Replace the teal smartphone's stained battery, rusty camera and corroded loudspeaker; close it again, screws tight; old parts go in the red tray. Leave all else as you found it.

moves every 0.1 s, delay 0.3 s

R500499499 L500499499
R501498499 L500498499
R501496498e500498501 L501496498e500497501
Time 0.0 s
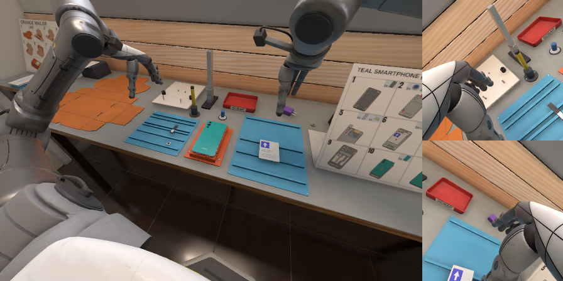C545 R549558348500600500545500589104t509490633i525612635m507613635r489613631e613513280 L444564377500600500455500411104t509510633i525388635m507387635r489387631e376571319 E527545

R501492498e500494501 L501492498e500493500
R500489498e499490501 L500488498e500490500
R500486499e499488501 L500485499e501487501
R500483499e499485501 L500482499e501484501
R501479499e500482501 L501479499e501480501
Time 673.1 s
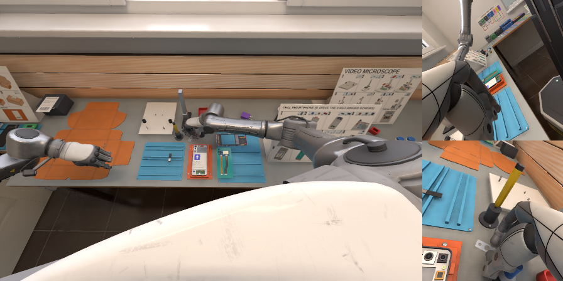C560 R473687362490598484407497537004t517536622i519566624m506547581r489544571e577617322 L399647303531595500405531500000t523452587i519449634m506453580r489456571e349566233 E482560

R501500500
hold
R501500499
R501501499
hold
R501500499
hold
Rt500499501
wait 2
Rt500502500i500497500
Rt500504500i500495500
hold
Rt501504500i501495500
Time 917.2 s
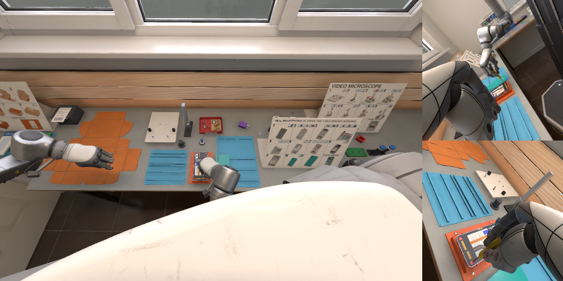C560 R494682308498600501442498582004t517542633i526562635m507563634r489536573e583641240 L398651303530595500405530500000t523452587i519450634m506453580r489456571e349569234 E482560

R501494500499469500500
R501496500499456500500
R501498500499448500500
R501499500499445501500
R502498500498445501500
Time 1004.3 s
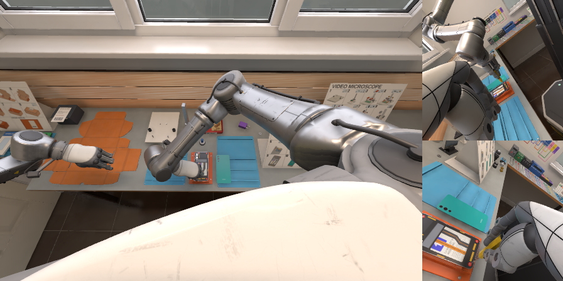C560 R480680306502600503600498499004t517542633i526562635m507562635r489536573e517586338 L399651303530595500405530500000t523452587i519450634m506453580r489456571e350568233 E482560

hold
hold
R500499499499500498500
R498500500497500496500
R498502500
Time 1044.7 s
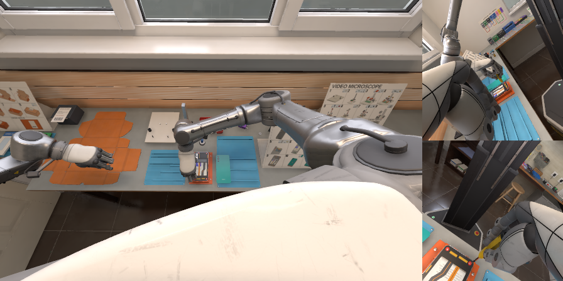C560 R479680307501600496505496400004t517542633i526562635m507562635r489536573e555601338 L398651303530595500405530500000t523452587i519450634m506453580r489456571e350568233 E482560

R501499499500493500500
R501499499500485500500
R501499499500472500500
R501500499500461500500
R501499499500453500500
R502499499501449500500
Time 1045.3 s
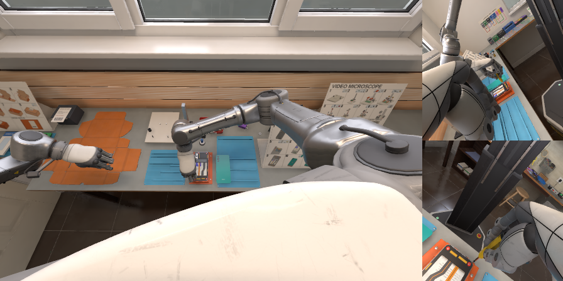C560 R479680307501600496515496401004t517542633i526562635m507562635r489536573e552601339 L398651303530595500405530500000t523452587i519450634m506453580r489456571e349568233 E482560

R502499499501448500500e455487497
R502499498501449500500
R502499498501452500500
R503499498501456500500
R502500499501468500500
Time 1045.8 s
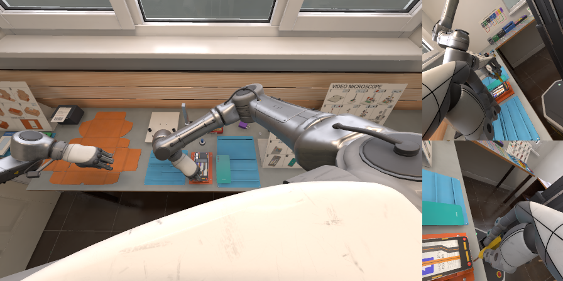C560 R480680307503600498587496452004t517542633i526562635m507562635r489536573e528594338 L399651303530595500405530500000t523452587i519450634m506453580r489456571e350568233 E482560

R502500499501481500500
R502500499501491499500
R501499499
hold
hold
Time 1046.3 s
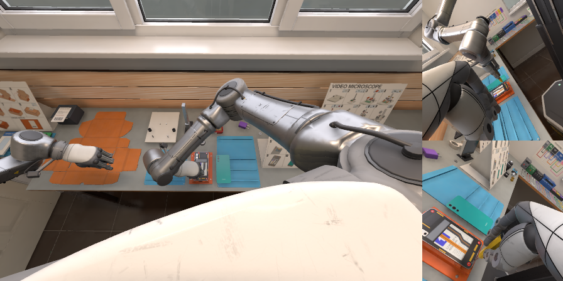C560 R480680307503600501600497508004t517542633i526562635m507562634r489536573e520591337 L399651303530595500405530500000t523452587i519450634m506453580r489456571e350568233 E482560

R500499500501500499500
R499500500501500498500
R499501500
R500503500
R501504500
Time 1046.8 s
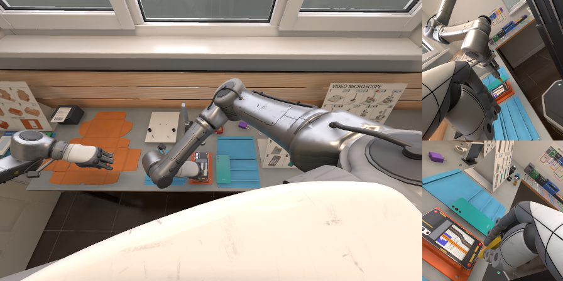C560 R480680307505600502599495509004t517542633i526562635m507562634r489536573e518591336 L399651303530595500405530500000t523452587i519450634m506453580r489456571e350568233 E482560

R502504499
R501502499
hold
hold
hold
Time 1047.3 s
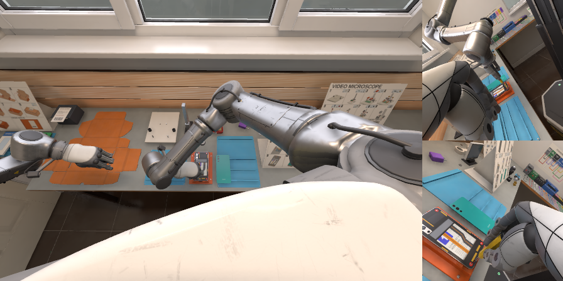C560 R480682307506600502599494509004t517542633i526562635m507562634r489536573e518592335 L399651303530595500405530500000t523452587i519450634m506453580r489456571e350568233 E482560

R502500499
hold
R502502499
R501503499
R501503499
R501502500
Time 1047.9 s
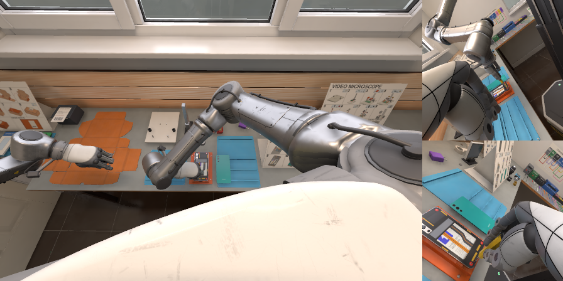C560 R480683307506600502599494509004t517542633i526562635m507562634r489536573e518593335 L399651303530595500405530500000t523452587i519450634m506453580r489456571e350568233 E482560

R501502500500506500500
R501501500500516500500
R502501499500529501500
R502501500500542501500
R502501501500550500500
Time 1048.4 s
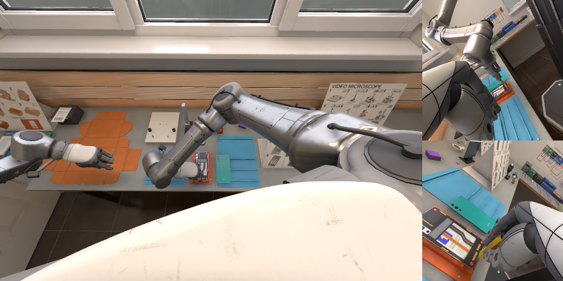C560 R480683307506600502600494499004t517542633i526562635m507562634r489536573e519594335 L399651303530595500405530500000t523452587i519450634m506453580r489456571e350569234 E482560

R502501501499553500500
R502501500500554501500
R502501500500554501500
R502501500500553501500
R503501500501553501500
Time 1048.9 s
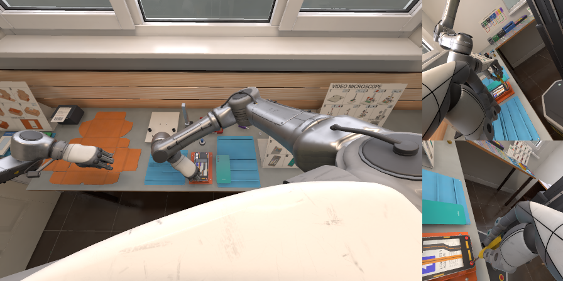C560 R480683307506600497572494430004t517542633i526562635m507562634r489536573e531599336 L399651303530595500405530500000t523452587i519450634m506453580r489456571e350568233 E482560

R503501500501553501500
R503502500501554501500
R503502500501553501500
R503501499501553501500
R502501499501553501500
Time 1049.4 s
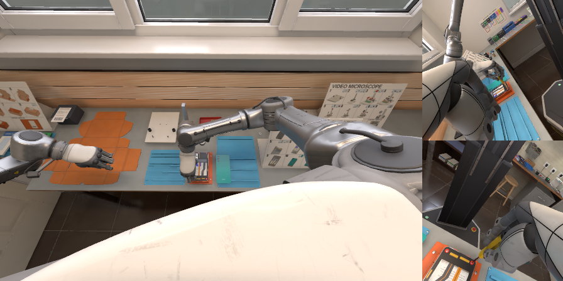C560 R479683307502600496485496401004t517542633i526562635m507562634r489536573e558605335 L398651303530595500405530500000t523452587i519450634m506453580r489456571e350568233 E482560

R502502499501552500500
R502501499501546500500
R502502498502536501500
R502502499502524501500
R502502499501512500500
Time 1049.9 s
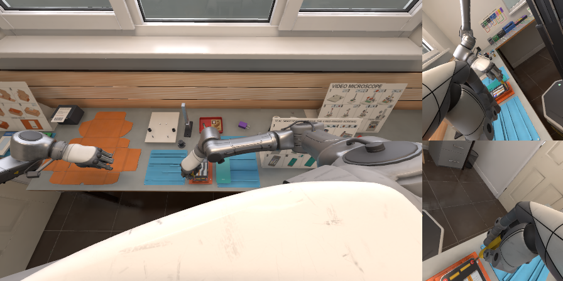C560 R479683307499600497408498460004t517542633i526562635m507562634r489536573e587621313 L398651303530595500405530500000t523452587i519450634m506453580r489456571e349569233 E482560

hold
hold
hold
R502497499
R502495499
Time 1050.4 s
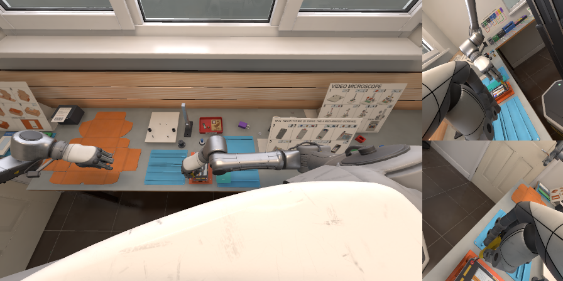C560 R479683307498600498402498481004t517542633i526562635m507562634r489536573e590627302 L398651303530595500405530500000t523452587i519450634m506453580r489456571e349569234 E482560

R502493500
R502493500
hold
R501497499
hold
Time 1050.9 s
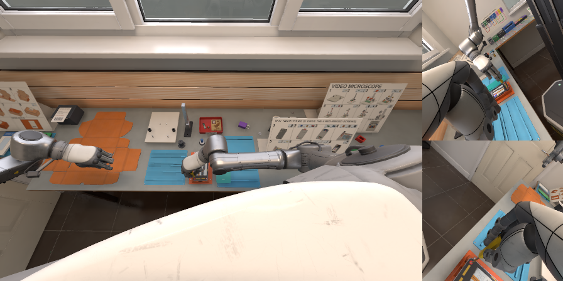C560 R479681307498600499402498481004t517542633i526562635m507562635r489536573e591626303 L398651303530595500405530500000t523452587i519450634m506453580r489456571e349569233 E482560

hold
R501500500500494500500
R501499500500486500500
R501499500500474500500
R501499499499463500500
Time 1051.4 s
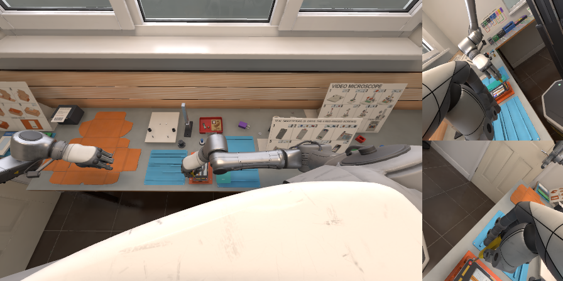C560 R479680307498600498402498480004t517542633i526562635m507562635r489536573e591626303 L398651303530595500405530500000t523452587i519450634m506453580r489456571e349569233 E482560

R501499500499455500500e466460559
R501498500498451500500
R500497499498450500500
R500497499498449499500
R501498499499449499500
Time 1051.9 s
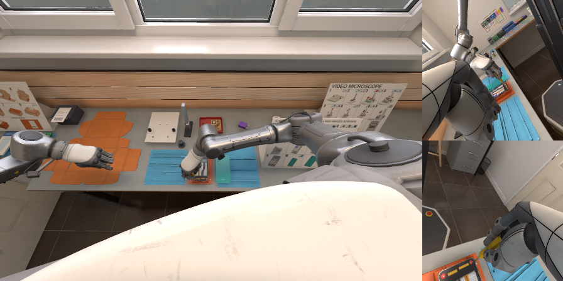C560 R480681306500600498437498423004t517542633i526562635m507562634r489536573e578609329 L398651303530595500405530500000t523452587i519450634m506453580r489456571e349568233 E482560

R501498499499449499500
R501498499499449499500
R501498499499449499500
R501499498500449499500
R501499498501449499500
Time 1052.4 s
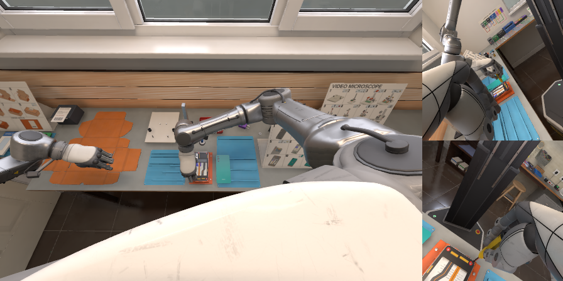C560 R480680307502600498522498403004t517542633i526562635m507562634r489536573e550599339 L398651303530595500405530500000t523452587i519450634m506453580r489456571e350568233 E482560

R501499499501449499500
R501499499501449499500
R501499498501452499500
R501499498501456499500
R501499499500467499500
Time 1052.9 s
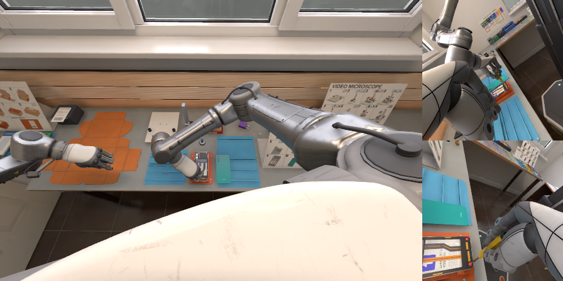C560 R480680307503600500591497458004t517542633i526562635m507562634r489536573e528594338 L399651303530595500405530500000t523452587i519450634m506453580r489456571e350568233 E482560

R501499499500479500500
R502499499501490500500
R501499499501496500500
R501499499
hold
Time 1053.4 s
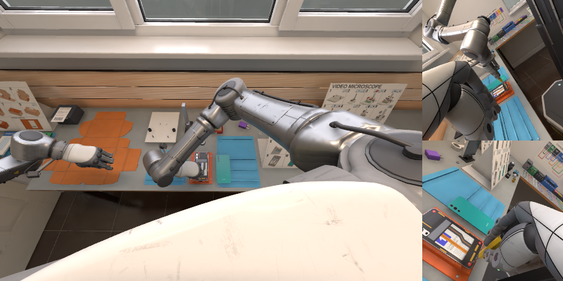C560 R480680307503600502600497508004t517542633i526562635m507562634r489536573e519591337 L399651303530595500405530500000t523452587i519450634m506453580r489456571e350568233 E482560

hold
R500499500500500499500
R499500501499500498500
R499501500
R501503499
R502504499
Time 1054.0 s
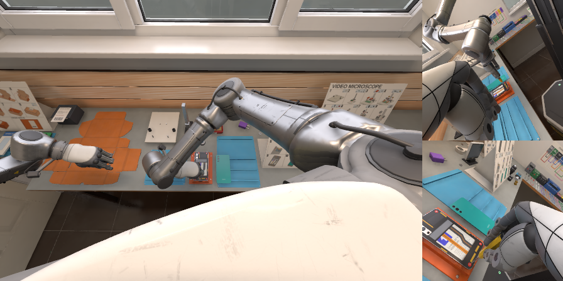C560 R480680307504600502599496509004t517542633i526562635m507562634r489536573e518591337 L399651303530595500405530500000t523452587i519450634m506453580r489456571e350568233 E482560

R501504500
hold
R501500499
hold
hold
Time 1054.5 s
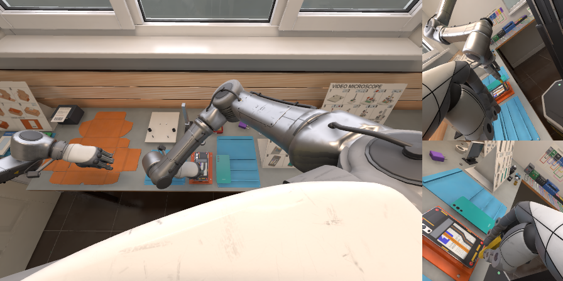C560 R480682307505600502599495509004t517542633i526562635m507562634r489536573e518592336 L399651303530595500405530500000t523452587i519450634m506453580r489456571e350568233 E482560

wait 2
R501501500
R501502500
R502503499
R502502499
R501501500500502500500
R501501500500511500500
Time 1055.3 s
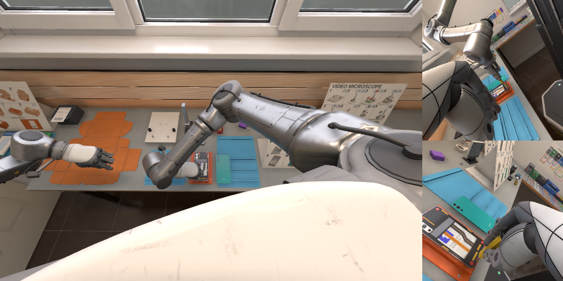C560 R480683307505600502599495509004t517542633i526562635m507562634r489536573e518592335 L399651303530595500405530500000t523452587i519450634m506453580r489456571e350568233 E482560

R501501500500523500500
R502501500500537500500
R502501500500548500500
R502501500500553500500
R502501500500554501500
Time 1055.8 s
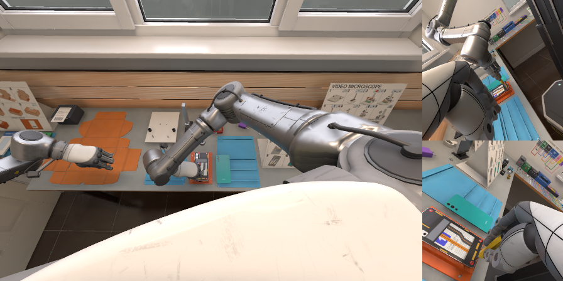C560 R480683307506600501599495487004t517542633i526562635m507562634r489536573e522595336 L399651303530595500405530500000t523452587i519450634m506453580r489456571e350568233 E482560

R502501500500554501500
R503501500501554501500
R503501500501555501500
R502502500501555501500
R502502500501555501500
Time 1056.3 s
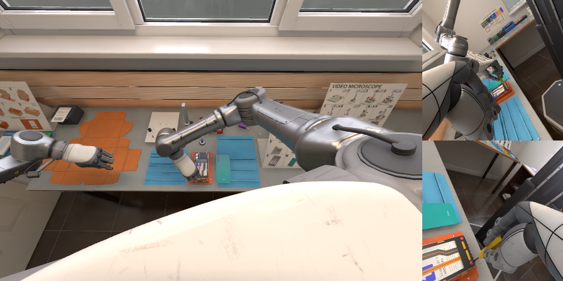C560 R479683307504600497547495412004t517542633i526562635m507562634r489536573e544601338 L399651303530595500405530500000t523452587i519450634m506453580r489456571e350568233 E482560

R503501500501552501500
R503501500500543501500
R502501500500532502500
R502502500501518501500
hold
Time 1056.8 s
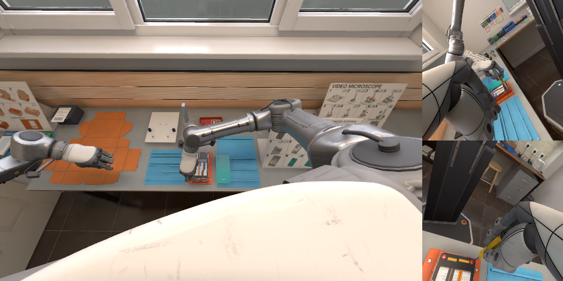C560 R479683307501600497456498410004t517542633i526562635m507562634r489536573e572609331 L398651303530595500405530500000t523452587i519450634m506453580r489456571e349568233 E482560

hold
hold
R502497500
R502495499
R502493499
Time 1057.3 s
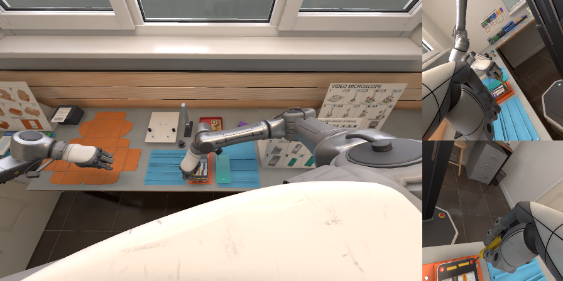C560 R479683307499600497438498422004t517542633i526562635m507562634r489536573e577611328 L398651303530595500405530500000t523452587i519450634m506453580r489456571e349569233 E482560

R502493499
R501494499
hold
hold
hold
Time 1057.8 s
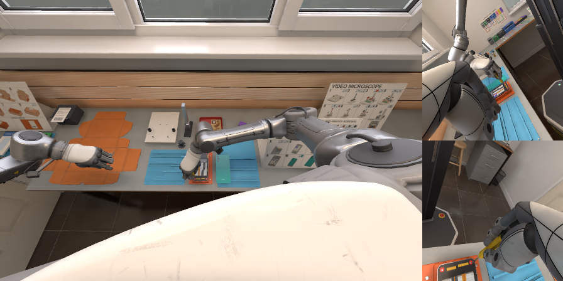C560 R480680307500600498438498422004t517542633i526562635m507562634r489536573e578610328 L398651303530595500405530500000t523452587i519450634m506453580r489456571e349568233 E482560

R501500500500494500500
R501500499500486500500
R501499499500473500500
R501499500501462499500
R500498499501455499500
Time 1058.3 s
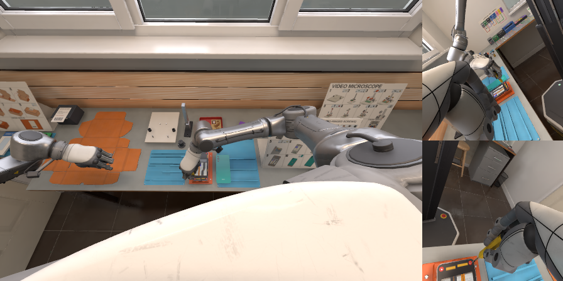C560 R479680307500600498445498416004t517542633i526562635m507562634r489536573e575609330 L398651303530595500405530500000t523452587i519450634m506453580r489456571e349568233 E482560

R501498499501451499500
R502499498501449498500
R502499498501449498500
R501499499501449498500
R501498499500449499500
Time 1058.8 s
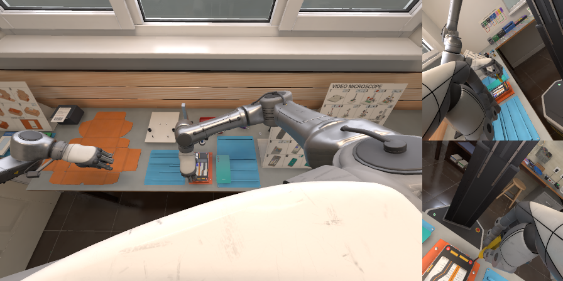C560 R480680306501600500522500402004t517542633i526562635m507562634r489536573e551601338 L398651302530595500405530500000t523452587i519450634m506453580r489456571e350568233 E482560

R502499499500449499500
R502499499501450499500
R502499499501452499500
R502499499501456500500
R501499499501467500500
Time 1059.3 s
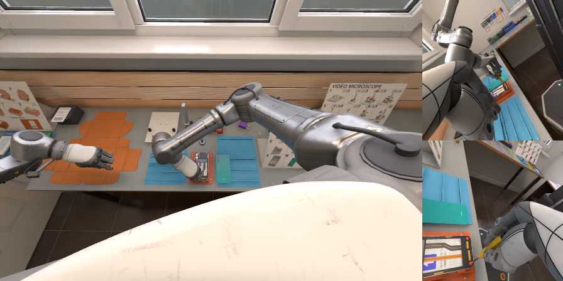C560 R480680307501600502591500457004t517542633i526562635m507562634r489536573e529595338 L399651303530595500405530500000t523452587i519450634m506453580r489456571e350568233 E482560

R501499499501479500500
R501499499500489500500
R502499499
R502499499501500500500
hold
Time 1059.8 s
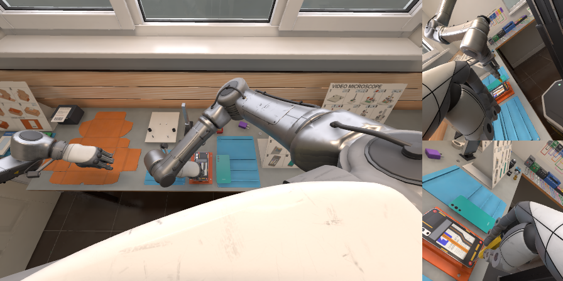C560 R480680307500600503600500507004t517542633i526562635m507562634r489536573e522591338 L399651303530595500405530500000t523452587i519450634m506453580r489456571e350568233 E482560

hold
R499500500499500497500
R498500501499500494500
R498501501499500495500
R499503500
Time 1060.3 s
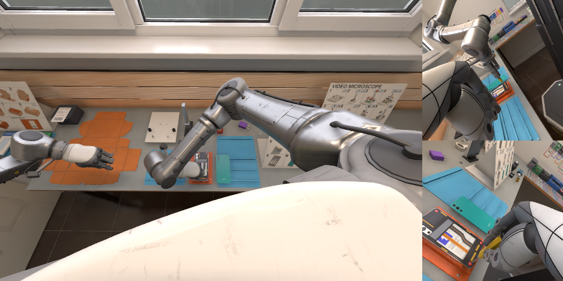C560 R480680307501600503600498508004t517542633i526562635m507562634r489536573e520591337 L399651303530595500405530500000t523452587i519450634m506453580r489456571e350568233 E482560

R501504499
R502504499
hold
hold
hold
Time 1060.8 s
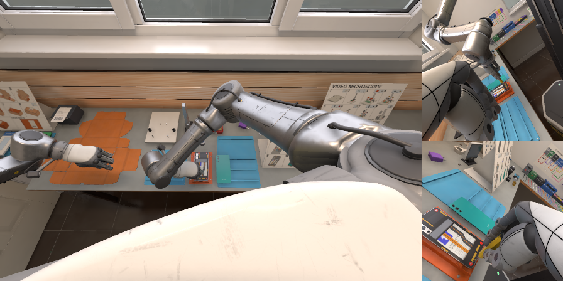C560 R480682307506600502599494508004t517542633i526562635m507562634r489536573e518592335 L399651303530595500405530500000t523452587i519450634m506453580r489456571e350568233 E482560

R501500499
hold
R501501499
R501502499
R501502499
hold
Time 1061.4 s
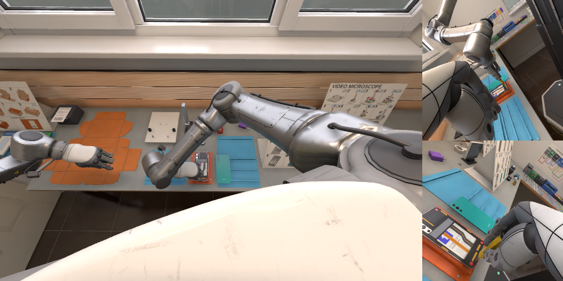C560 R480682307506600502599494508004t517542633i526562635m507562634r489536573e518593335 L399651303530595500405530500000t523452587i519450634m506453580r489456571e350568233 E482560

hold
hold
R501500499500506500500
R501501499500516500500
R502501500500529501500
R502501500500542501500
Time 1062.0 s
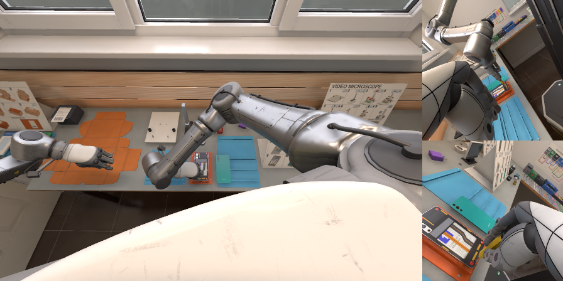C560 R479683307506600502600494508004t517542633i526562635m507562634r489536573e518593335 L399651303530595500405530500000t523452587i519450634m506453580r489456571e350568233 E482560

R502501501500550500500
R502501501500553500500
R502501500500553500500
R502501500500553501500
R502501500500554501500
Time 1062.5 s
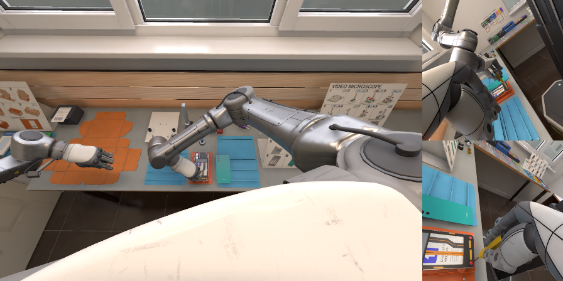C560 R479683307506600498578494437004t517542633i526562635m507562634r489536573e531599337 L399651303530595500405530500000t523452587i519450634m506453580r489456571e350568233 E482560

R503502500500554501500
R503502500500553501500
R502501500501553501500
R503501500501553501500
R503501500501553501500
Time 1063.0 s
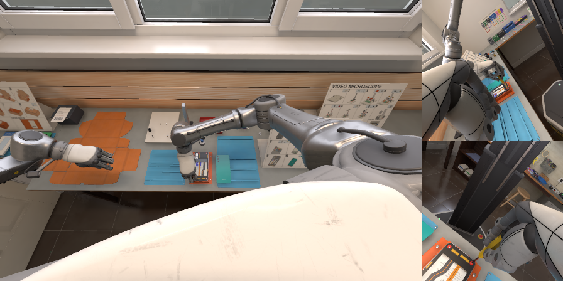C560 R479683307502600495493495400004t517542633i526562635m507562634r489536573e558606335 L399651303530595500405530500000t523452587i519450634m506453580r489456571e350568233 E482560

R503502499501553501500
R502502498501552501500
R502502498501552501500
R501502499502552500500
R501502499502553500500
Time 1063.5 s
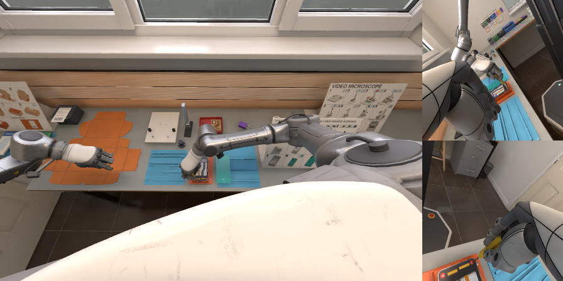C560 R479683307499600496421497439004t517542633i526562635m507562634r489536573e581614324 L398651303530595500405530500000t523452587i519450634m506453580r489456571e349568233 E482560

R502502499502554499500
R502502498501554499500
R502502498501554499500
R502502499502548498500
R502503499502538498500
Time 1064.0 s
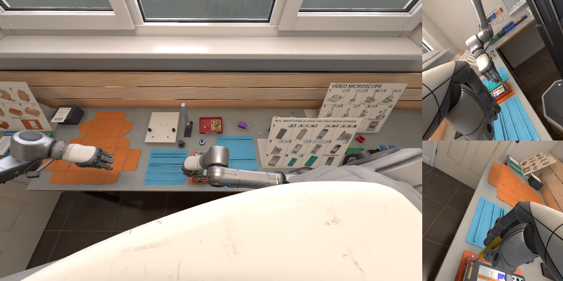C560 R478683307497600498407498538004t517542633i526562635m507562634r489536573e586640271 L398651303530595500405530500000t523452587i519450634m506453580r489456571e349569234 E482560

R502503499501525499500
hold
R503502499501503499500
hold
hold
